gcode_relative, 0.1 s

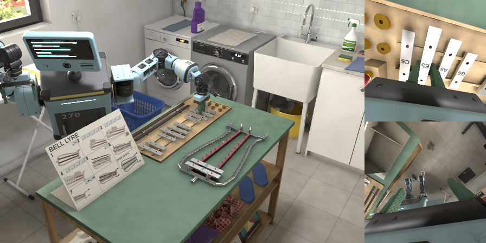R 361 -238 385, 0 0 -100, 0 -100 0, 110. L 93 700 31, 0 1 -100, 60 -80 -1, 25. Base. Camera 1956 20 1145, -82 25 -51, 29 96 0

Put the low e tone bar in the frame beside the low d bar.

T2 G91 G1 X0.0 Y0.0 Z1.9 A0.0 B0.0 C0.0 S0.2
